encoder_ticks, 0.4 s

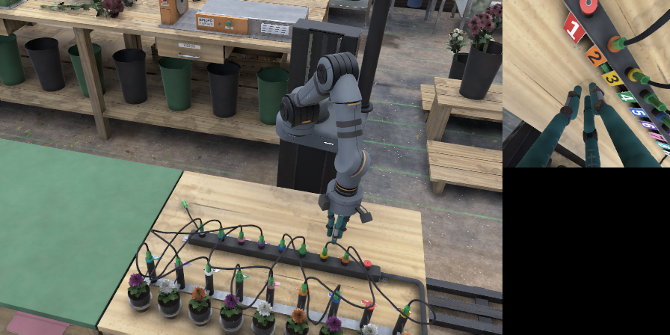R joints -2 -39 33 120 -9 34 112, 456 211 847, -2 -2 -100, 99 17 -3, 20. Torso joints 733. Base. Camera 1415 286 1861, -73 -27 -63, -36 93 2
2025,1607,2423,3410,1948,2433,3328,20,733,0,0,2048

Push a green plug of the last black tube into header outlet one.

2020,1609,2460,3401,1961,2378,3368,20,733,0,0,2048
